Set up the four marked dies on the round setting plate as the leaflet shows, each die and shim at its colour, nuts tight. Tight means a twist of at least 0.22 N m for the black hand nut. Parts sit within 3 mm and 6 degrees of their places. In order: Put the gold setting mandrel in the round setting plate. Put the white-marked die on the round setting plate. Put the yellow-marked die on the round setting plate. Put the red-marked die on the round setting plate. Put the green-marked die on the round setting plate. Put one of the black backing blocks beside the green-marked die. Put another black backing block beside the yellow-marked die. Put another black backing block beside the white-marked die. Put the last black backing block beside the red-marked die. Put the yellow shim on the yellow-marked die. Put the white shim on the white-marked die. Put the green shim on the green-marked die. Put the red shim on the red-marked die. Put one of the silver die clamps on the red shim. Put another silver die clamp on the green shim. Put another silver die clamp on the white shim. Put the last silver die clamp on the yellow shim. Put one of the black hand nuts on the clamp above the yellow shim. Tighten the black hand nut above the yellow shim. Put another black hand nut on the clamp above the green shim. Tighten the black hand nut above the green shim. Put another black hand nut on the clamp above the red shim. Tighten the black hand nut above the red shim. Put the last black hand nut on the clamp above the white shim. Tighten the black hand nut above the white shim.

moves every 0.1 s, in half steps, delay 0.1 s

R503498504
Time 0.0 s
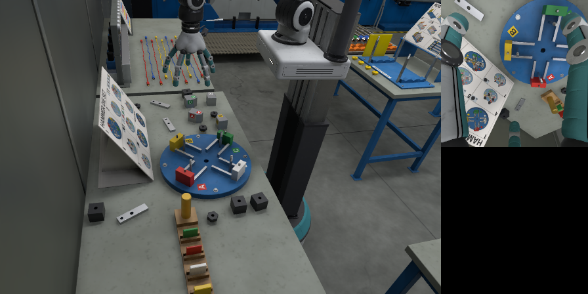C538 R482622509500600500516500401158t500410647i585472647m553573647r447573647l415472647e550499555

R503502504
R501512503e500514500
R502526501e500530500
R504538502e500540500
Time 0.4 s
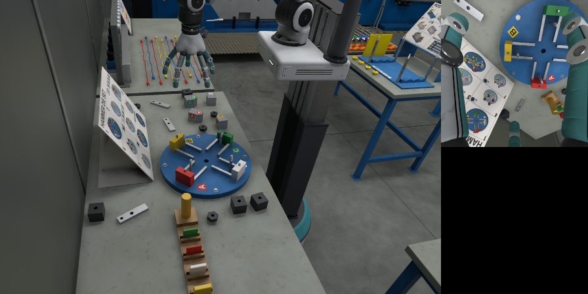C538 R482625509500600500516500401158t500410647i585472647m553573647r447573647l415472647e550502555

R503546504e496542498
R501548503e495544497
R501544503e498542499
R503540504e500542500
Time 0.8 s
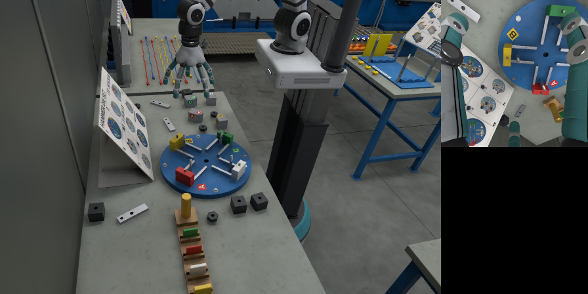C538 R482636509500600500516500401158t500410647i585472647m553573647r447573647l415472647e550511554

R503538504e502540501
R502536501e500540500
R502536501e500540500
R501540503e500542500
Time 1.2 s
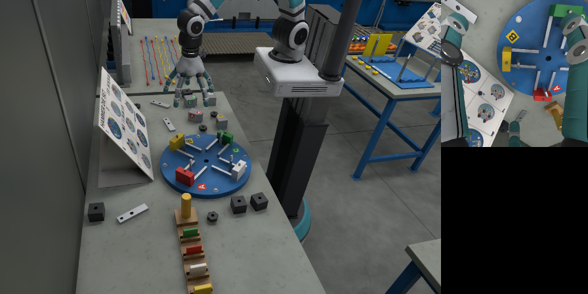C538 R482644509500600500516500401158t500410647i585472647m553573647r447573647l415472647e550520555

R503542504e498544499
R503538504e500542500
R502538501e500540500
R502534501e502540501
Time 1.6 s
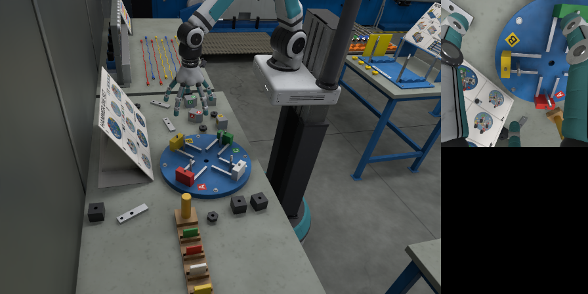C538 R482654509500600500516500401158t500410647i585472647m553573647r447573647l415472647e550529555

R501522503e507534504
R503508504
hold
hold
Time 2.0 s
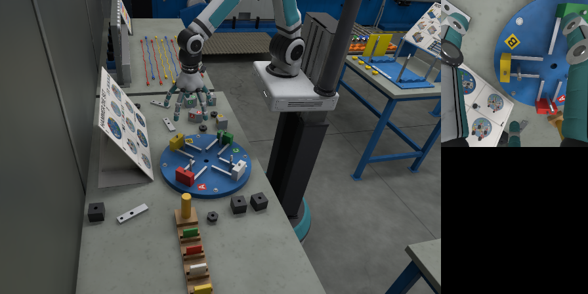C538 R482657509500600500516500401158t500410647i585472647m553573647r447573647l415472647e551533555

hold
hold
hold
Ri504499498l496499498
Ri512496494l488496494
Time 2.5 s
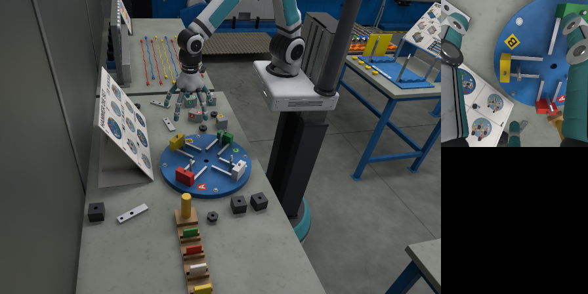C538 R482657509500600500516500401158t500410647i586472646m553573647r447573647l414472646e550533555

Ri513496493l487496493
Ri517495490l483495490
Ri513496491l487496491
Ri512496491l488496491
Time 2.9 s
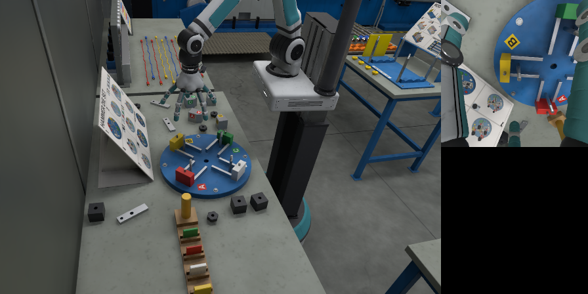C538 R482657509500600500516500401158t500410647i604466636m553573647r447573647l396466636e550533555

Ri509497493l491497493
hold
R500498500t500501500m499499500r501499500
R502500480t500505500m497496500r503496500
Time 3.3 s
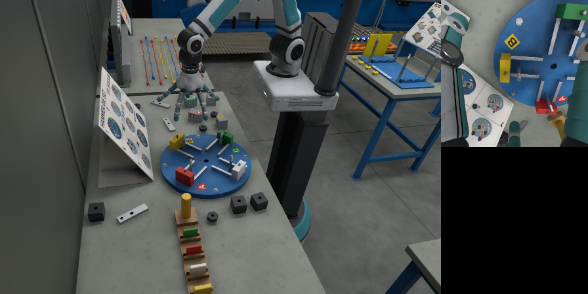C538 R482657509500600500516500401158t500410647i612464630m553572647r447572647l388464630e550533555

R505504457t500508500m495494500r505494500
R506508430500498500500t500510500m495492500r506492500
R507508408500496500500t500510500m494492500r506492500
R507508395t500508500m494492500r506492500
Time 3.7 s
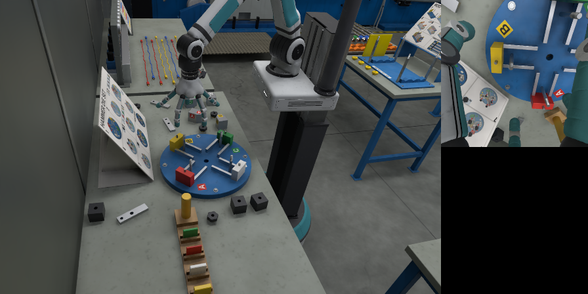C538 R483658495500600501518501402140t500422647i611464631m546563647r454563647l389464631e547537548

R508510393497496501500t500506500m494492500r506492500
R507510395t500505500m494491500r506491500
R506510392497498501500t500506500m494491500r506491500
R506510392500496500500t500507500m494491500r506491500
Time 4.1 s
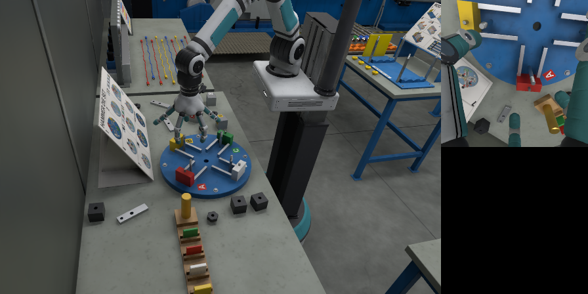C538 R485661470500600500519500402118t500430647i611464631m539553647r462553647l389464631e543544535

R508510393t500508500m493491500r506491500
R508510393497496501500t500508500m493491500r507491500
R508510393t500508500m493491500r507491500
R506508392497498501500t500508500m493491500r507491500
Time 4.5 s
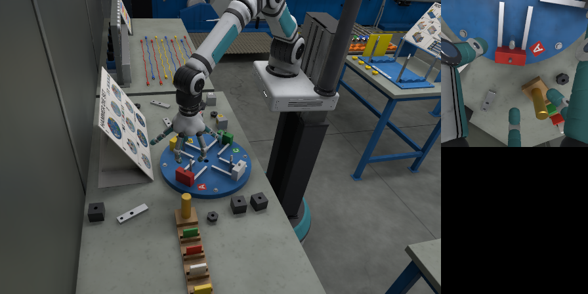C538 R486664446500600501522501402093t500440647i611464631m531542647r470542647l389464631e540556521

R506508392498496499500t500508500m493491500r507490500
R506510396t500509500m493490500r507490500
R507510404497498501500t500510500m493490500r507490500
R507506424497498501500t500510500m493490500r507491500
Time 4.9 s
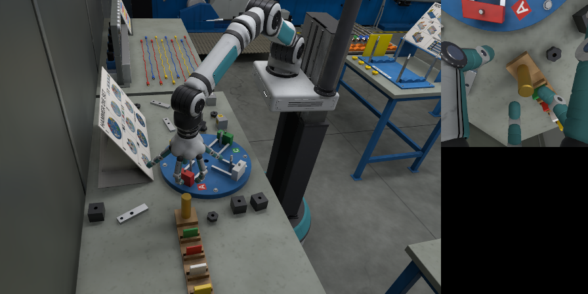C538 R488666423500600501524501403067t500451647i611464631m522531647r478531647l389464631e538574507

R505502448t500511499m496495499r504495499
R503500474t500511499m496495499r504495499
Rt500511500
Rt500510500
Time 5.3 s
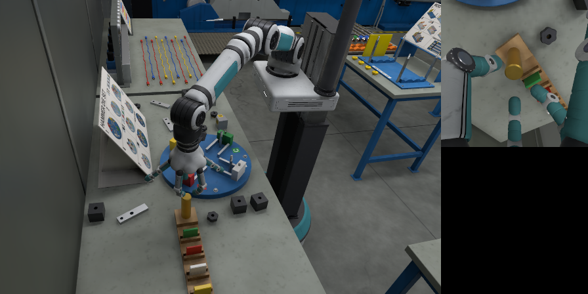C538 R488667416500600500525500403047t500465646i611464631m517524646r483524646l389464631e538582503

R501496503t500505498i501500499m496495498r504495498l499500499
Rt500501500m500499500r500500501
Rt500502501r499500501l498499498
Rt500508498i501499499m497496498r503496498l499499499
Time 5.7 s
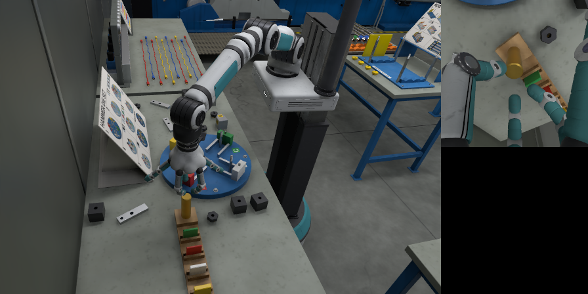C538 R488667415500600500525500403040t500470646i610464632m516522646r484522647l389464631e538582503

R503498504t500500501i502499498m501501501r499500500l498499498
R503506504t500499500i503499497
R501526503i502499498r498503501
R499542502502498501500
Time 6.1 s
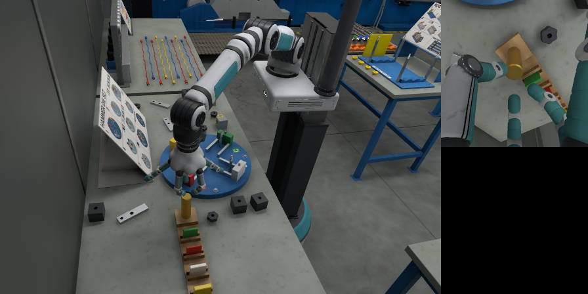C538 R488669415500600500525500403039t500472646i612464630m516522647r484522646l388463630e537583502

R501548503
R504544502499500502500
R503534504
R501520503
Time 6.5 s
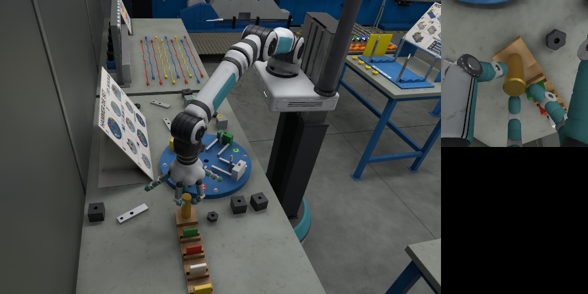C538 R488679415500600500525500403040t500472646i613463629m516522647r483523646l387463629e537588501

R501508503
hold
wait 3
R503496504
R503494506
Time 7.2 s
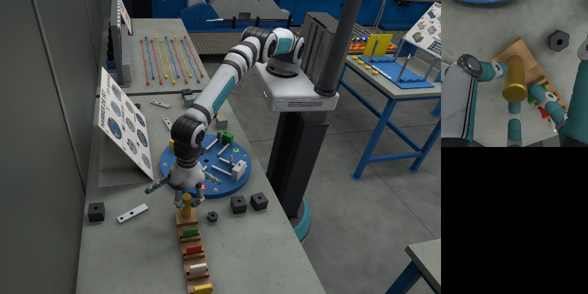C538 R488681415500600500525500403040t500472646i613463629m516522647r483523646l387463629e537588501

hold
hold
hold
R504498502t500502500m498498500r501498500
Rt500504500m497496500r503496500
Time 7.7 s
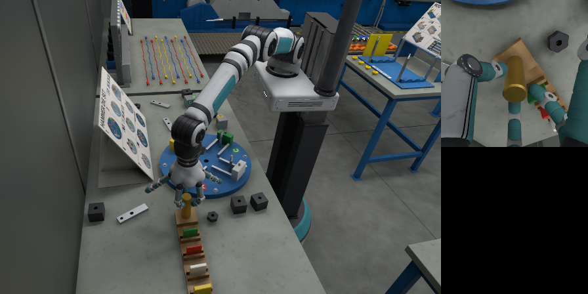C538 R488680416500600500525500403040t500472646i613463629m516522647r483523646l387463629e537587501

R503498504m497496500
Rt500504501m497495500r500501500
Rt500504501m497495500r500501500
Rt500505500m499499499
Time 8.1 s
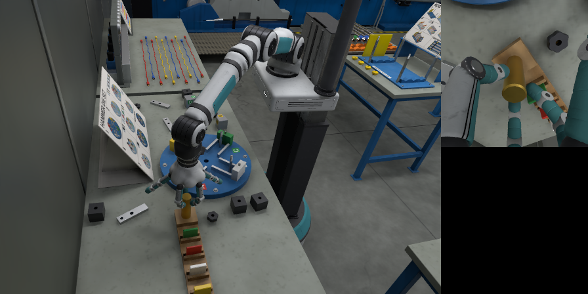C538 R488680416500600500525500403033t500477647i613463629m514518647r484522647l387463629e537587501

Rt500506500m500500499
Rt500506500
Rt500503500
Rt500508495i499501501m494492496r505492496l501500501
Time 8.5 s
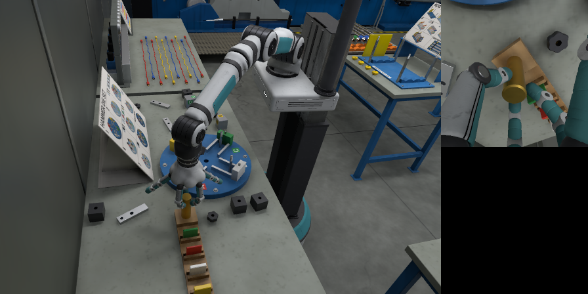C538 R488680416500600500525500403030t500482648i613463629m514519647r485523647l387463629e537587501

Rt500518488i496501503m488484490r511484491l503501503
Rt500526481i494502506m483477484r516477485l506502506
R501488503i494502505r515479486l508503506
R501470503i494502505m485480485l507502506
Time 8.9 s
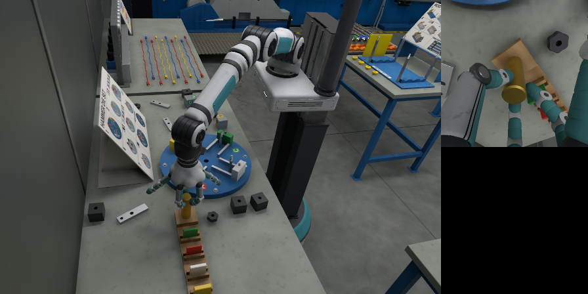C538 R488680416500600500525501403025t500484646i607465634m512517646r486521646l394465635e537587501

R507446508i494502505l506502505
R516424525i494502504l506502504
R528428545i494502504m485480485l504501503
R537456566
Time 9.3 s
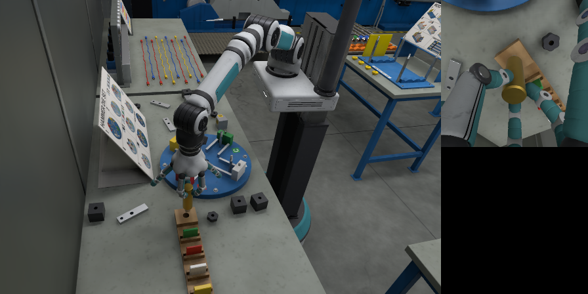C538 R491668420499600500525500403025t500484646i600467640m512517646r486521646l400468640e540574506

R547484578i494502504l503501502
R549494586l501500500
R551494591
R546494595l501501501
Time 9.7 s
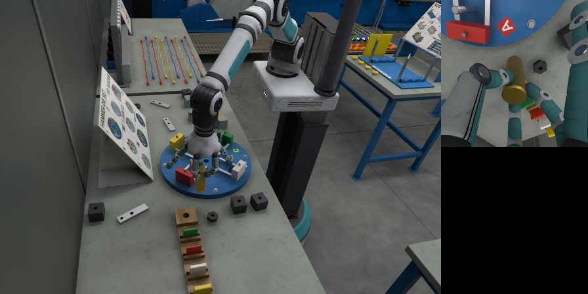C538 R501667438499600500525500403025t500484646i594469643m512517646r486521646l402468641e546556517

R540496599l504502503
R527496601t500524483m484480485r516480486l504502502
R517496603l500500499
R503494604l500500499
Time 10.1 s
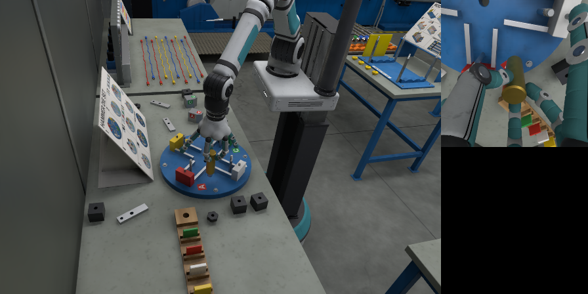C538 R506667460499600500525500403025t500484646i594469644m512517646r486521646l405469643e551544530

R489496603l503501501
R483500598l506502503
R483504586
R490514556
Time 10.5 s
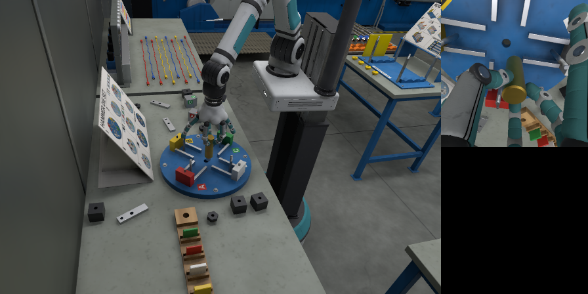C538 R503669481500600500525500403025t500484646i594469644m512517646r486521646l409471644e551538540

R496524528
R500518509
hold
hold
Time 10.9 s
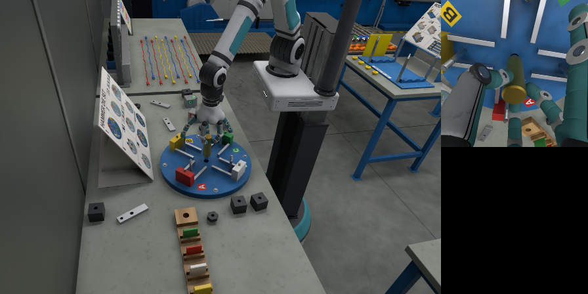C538 R502673484500600500525500403025t500484646i594469644m512517646r486521646l410471645e550539540

hold
hold
R502498501498500499500
R502504501497502501500
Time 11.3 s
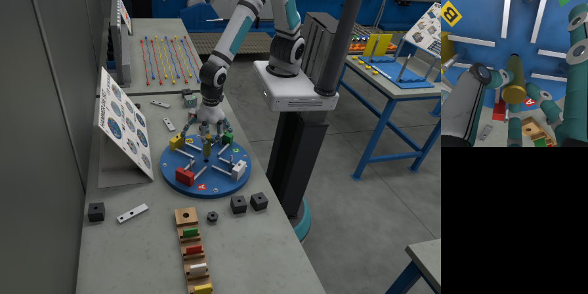C538 R502673484500600500525500403025t500484646i594469644m512517646r486521646l410471645e550539540

R504506502497502501500
R504506502
R501506503
R501506503
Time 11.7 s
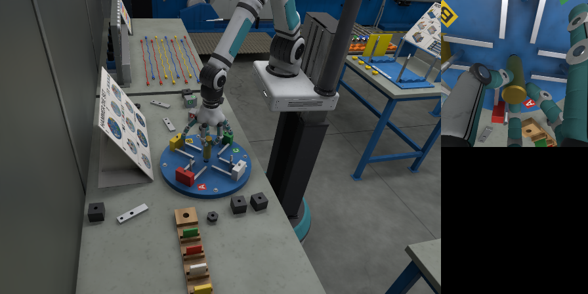C538 R502676484500600499524499403025t500484646i594469644m512517646r486521646l410471645e549540539

R501504503
R504504502
R504506502
R501506503
